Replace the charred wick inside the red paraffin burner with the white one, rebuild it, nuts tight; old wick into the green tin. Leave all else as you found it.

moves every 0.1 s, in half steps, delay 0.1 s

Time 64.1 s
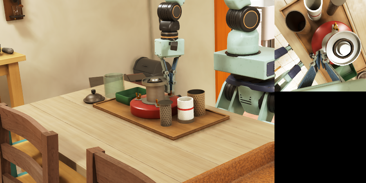C517 R523619645495600495413493452003e571487692

R502498499506390508500
R502498499504390507500
R502498499504388507500
R502498499505390506500
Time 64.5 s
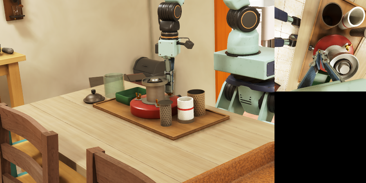C517 R523619645495600496478495403003e567488696

R502498499505394506500
R502498499502412506500
R502498499500438503510
R500498500500468503505
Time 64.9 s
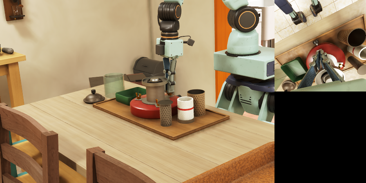C517 R523619644495600496552499414003e563490701

R500498500498490501500
R501500502500498500500
R500498500
R501488502
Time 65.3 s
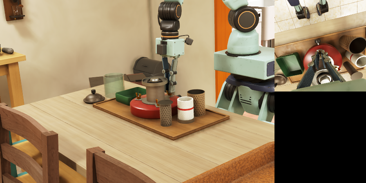C517 R523619644495600495564500423011e563490702

R503478503500510500500
R504482505496548498500
R504492502490590498500
R504498502490610498500
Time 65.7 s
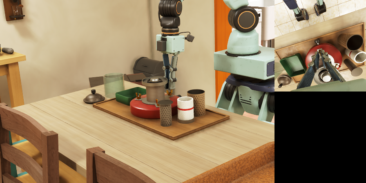C517 R523615645494600495551499414011e566488702

R504500502490612495500
R501500502491614492500
R498500501491614492500
R500500500491612492500
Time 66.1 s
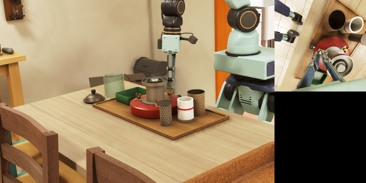C517 R524615645492599493470491405011e572486698

R500500500491614492500
R500500500491612492500
R500500500492612491500
R500500500492614491500
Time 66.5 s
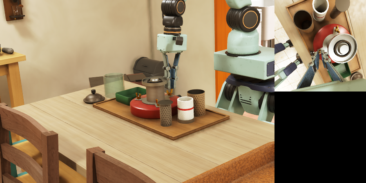C517 R524615645491599493409489461011e576485695

R499502498492614491500
R497500497494612492500
R496500495495610491500
R496500495498590491500
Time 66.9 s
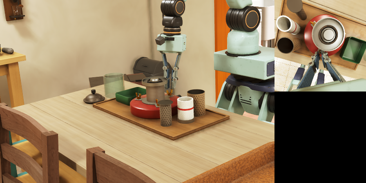C517 R524615645492599494410495544011e578485691

R496502498499566493500
R497508500497534497500
R500516500499510498500
R500518500500498500500
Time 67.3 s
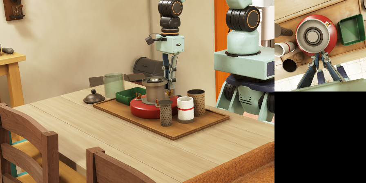C517 R523616644494600496443500582011e577486688

R499514498501492502489
hold
hold
hold
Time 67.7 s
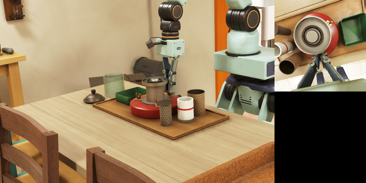C517 R523619645494600497441499580004e576487686

hold
hold
hold
hold
R500500500500474500500
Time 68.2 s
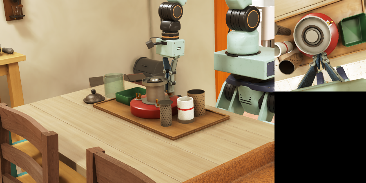C517 R523619644494600496440499580003e576487686

R500500500503444503500
R500500500504422505500
R500500500504410505500
R500500500507402505500
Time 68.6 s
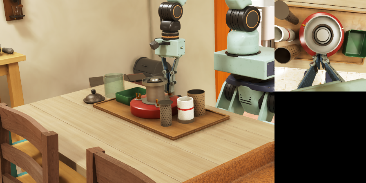C517 R523619644494600495411497546003e574487688

R500498500508402506500
R500498500507400505500
R500498500505400506500
R500496500505402506500
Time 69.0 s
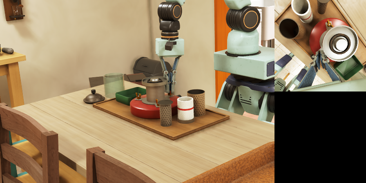C517 R523619644495600495404494474003e571487692

R500494500506404508500
R500494500505422506500
R500494500502444506500
R500500500501470502500
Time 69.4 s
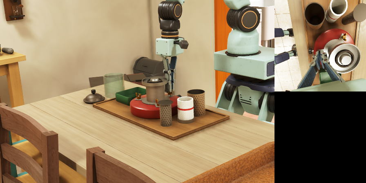C517 R523618644494600496439493421003e569488695

hold
R499500498
hold
R499498498
R500488500
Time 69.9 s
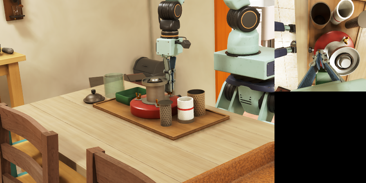C517 R523618645495600496445493416003e568488696

R503476500
R508468506
R515466511
R511456509
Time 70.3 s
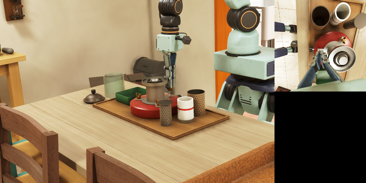C517 R523613645494600495445493417003e572486698

R501442504500506500500
R485426505500532497500
R468416506498558494500
R438432511498570494500
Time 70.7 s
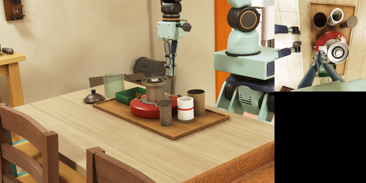C517 R524601646494600496437493423003e581482700

R411462516499572493500
R396494517499572493500
R393518520499572496500
R398534519500574497500
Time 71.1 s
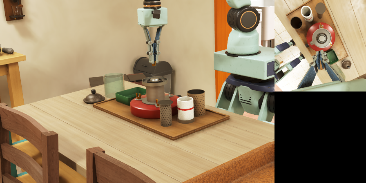C517 R506591650497600497406496466003e573485700

R402546518502574499500
R406556517500572500500
R411564516500572500500
R418574515500574500500
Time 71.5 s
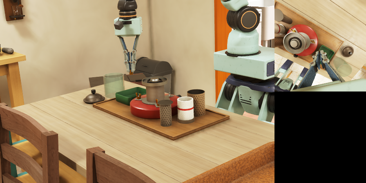C517 R485600654498600499402499520003e557495695

R427582513502574499500
R445586510502570499500
R464590507500564500500
R481572503498538501500
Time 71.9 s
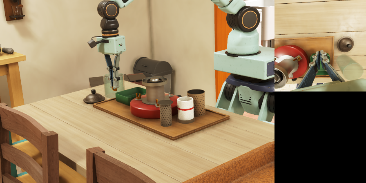C517 R470617658500600500427500569003e543509688

R494548500
R500528500501502502500
R503516500
R501506502
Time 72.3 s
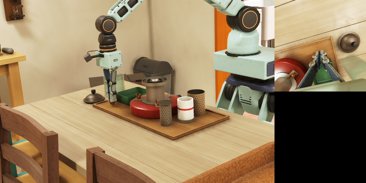C517 R467629658500600500440500580003e538515686

R500502500500500500512
R500502500
hold
hold
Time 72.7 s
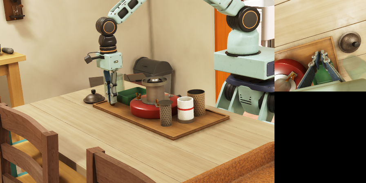C517 R467630658499600501441499580013e538515686

hold
hold
R500484500
R502466499500506500500
R505446496499536498500
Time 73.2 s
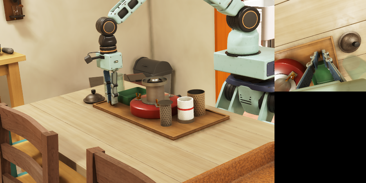C517 R467629658500600501440499580018e539514686

R509436492498570494493
R524432482499590493500
R540440473501598492500
R557458462502600490500
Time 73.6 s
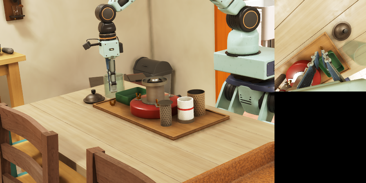C517 R470616656502600499481501598011e544509684

R564478458505600490500
R564496455505594490500
R561504458503586492500
R546506468503568492500
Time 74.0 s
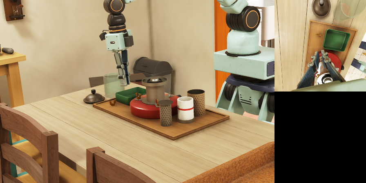C517 R483610647507600498552498585011e553503677

R531504478503546495500
R515502490502524496500
hold
R498500501500500500500
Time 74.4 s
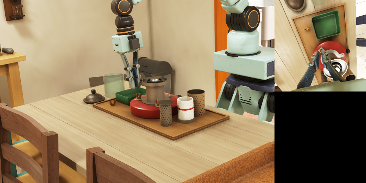C517 R490611642509600497580495560011e557502673

hold
R500502500
R504514502
R507528502
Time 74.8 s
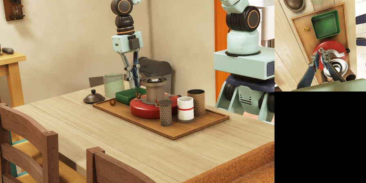C517 R490611642509600497580495560011e557502673

R510532499
R512530495
R507522496
R502514499
